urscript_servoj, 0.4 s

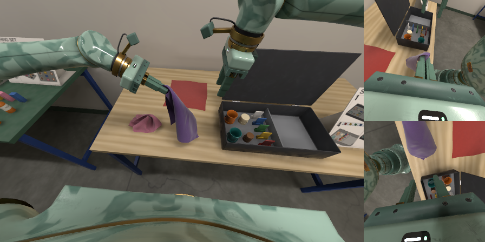R joints 116 31 -97 103 -101 100 -48, 439 -89 356, 1 11 -99, 100 -3 0, 45. L joints 103 56 -102 111 -55 50 -73, 439 95 333, -1 -83 -55, -100 1 0, 2. Torso joints 381. Base. Head 5 55. Camera 123 7 606, 57 5 -82, 9 -100 0
servoj([2.0204, 0.5407, -1.6971, 1.8039, -1.7636, 1.7439, -0.8403]) # right
rq_move(150) # right
servoj([1.7942, 0.9700, -1.7811, 1.9289, -0.9518, 0.8757, -1.2737]) # left
rq_move(251) # left
set_torso([0.381])
set_base([0.000, 0.000, 0.0000])
set_head([0.0858, 0.9607])

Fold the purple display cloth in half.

servoj([1.8825, 0.8360, -1.5992, 1.9371, -1.6799, 1.5607, -0.9126]) # right
servoj([1.9576, 0.9027, -1.8366, 1.9334, -1.0738, 0.9709, -1.1087]) # left
rq_move(255) # left
set_head([0.0846, 0.9601])
